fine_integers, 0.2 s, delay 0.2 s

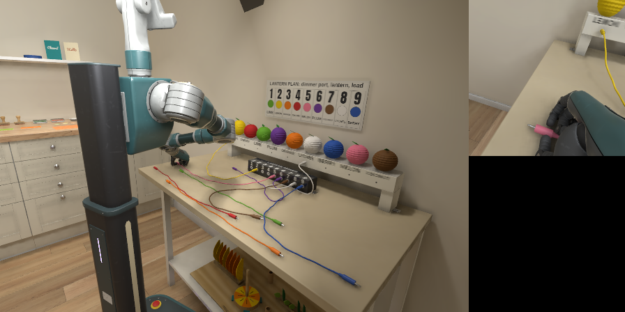R 480 253 -4, 17 42 -89, 93 -38 0, 6, tips 18 32 105, 18 62 107, 6 43 73, -10 40 65, -21 39 58. Base. Camera -493 -642 442, 84 47 -29, 49 -87 2
48003,25327,-424,-23471,-15772,-5599,610,1766,3159,10492,1798,6225,10654,624,4313,7267,-1000,4020,6459,-2110,3926,5822,0,0,0

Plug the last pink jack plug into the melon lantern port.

48011,25230,-642,-23460,-15756,-5652,374,1700,3437,10624,1801,5801,10778,624,4313,7467,-999,4020,6660,-2066,3923,5924,-2,2,1
